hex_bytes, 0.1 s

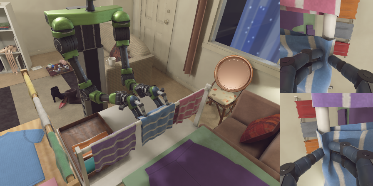R 55 641 665, 59 14 -80, -8 99 11, 8, tips 0 -12 143, 12 13 145, -12 14 145. L 182 641 761, 59 14 -79, 8 -99 -11, 7, tips 0 11 142, 12 -14 145, -12 -13 144. Base. Camera 1004, 3 59 80, 100 -5 0

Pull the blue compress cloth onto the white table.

8017FC7F4800800800F998008008008008008008008008008008017F2800800800F8280080080080080E7FE800800800800800800
